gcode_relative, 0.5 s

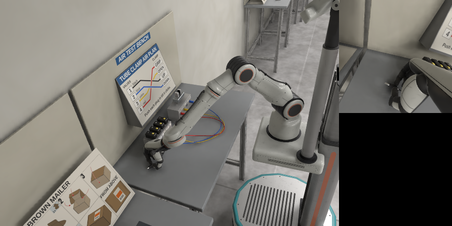R 664 371 6, 12 18 -98, 89 -45 2, 0, tips 25 50 154, 26 79 156, 9 62 97, -14 58 86, -30 57 78. Base. Camera 26 1228 1122, 39 -70 -60, -91 -40 -13

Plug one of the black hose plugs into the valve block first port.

G91 G1 X-55.3 Y-2.6 Z18.6 A0.9 B-0.3 C-18.9 S0.5
M100 (thumb) 0.5 6.0 -1.0
M100 (index) 0.6 -3.8 -1.9
M100 (middle) 0.0 0.5 -3.2
M100 (ring) -0.6 0.7 -3.1
M100 (little) -0.9 1.1 -3.5
